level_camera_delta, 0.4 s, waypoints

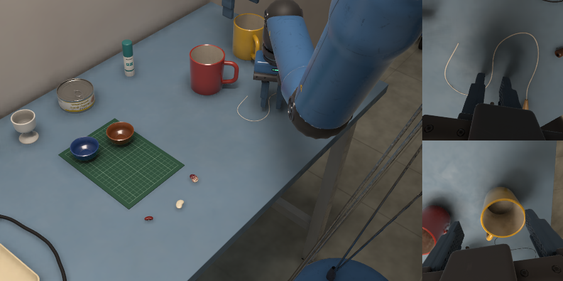R 97 670 1183, 0 100 0, 65 0 76, 94. L 165 783 945, 0 100 0, 99 0 -14, 24. Camera 1614, 2 70 72, 100 -3 0

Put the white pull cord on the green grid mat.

R500500500 L497523501
